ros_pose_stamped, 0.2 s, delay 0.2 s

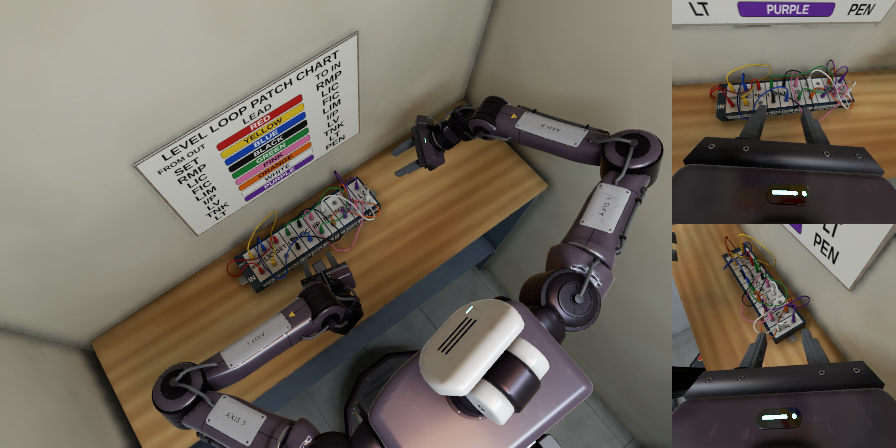R 558 -289 207, 33 63 -70, 88 -47 0, 50. L 460 30 200, 78 -16 -61, -20 -98 0, 50. Base. Camera 109 148 1319, 34 -17 -93, -57 -82 -5
right_pose: {position: {x: 0.5582, y: -0.2886, z: 0.2066}, orientation: {x: -0.789, y: -0.476, z: -0.333, w: 0.202}}
right_gripper: {position: 0.0501}
left_pose: {position: {x: 0.4602, y: 0.0300, z: 0.2002}, orientation: {x: 0.892, y: -0.092, z: 0.440, w: 0.045}}
left_gripper: {position: 0.0503}
base: {forward: 0.0000, left: 0.0000, turn_left: 0.000}

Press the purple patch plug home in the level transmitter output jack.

finished: true
